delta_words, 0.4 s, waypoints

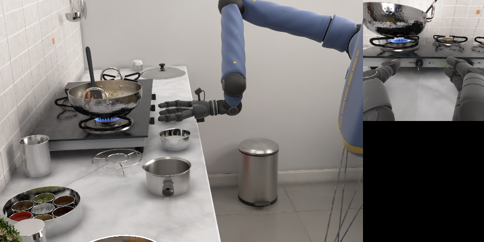R -88 579 1801, -100 7 -3, -2 5 100, 110, tips 0 -68 177, 15 65 178, -15 65 178. Base. Camera 658, -1 32 95, 100 4 0

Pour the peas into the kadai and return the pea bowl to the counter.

R right 20 up 34 away 23 ccw 2 tipright 1t500500500i500500500m500500500 B500500500
